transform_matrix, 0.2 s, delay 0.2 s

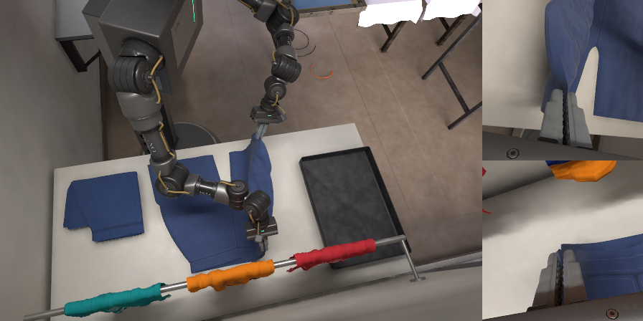R 574 -535 907, 34 -48 -81, -89 -44 -11, 4. L 451 -131 986, -6 -52 -85, -85 -42 31, 3. Base. Camera 459 -744 2089, -4 40 -91, 97 25 7
right matrix: 0.305 -0.891 0.337 0.574 -0.758 -0.441 -0.480 -0.535 0.576 -0.109 -0.810 0.907; gripper: 0.004
left matrix: 0.521 -0.851 -0.056 0.451 -0.743 -0.421 -0.521 -0.131 0.420 0.313 -0.852 0.986; gripper: 0.003
base: 0.000 0.000 0.000

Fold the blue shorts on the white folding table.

right matrix: 0.276 -0.887 0.370 0.554 -0.765 -0.436 -0.474 -0.546 0.582 -0.153 -0.799 0.922; gripper: 0.002
left matrix: 0.559 -0.824 -0.092 0.411 -0.694 -0.404 -0.596 -0.154 0.454 0.397 -0.798 1.016
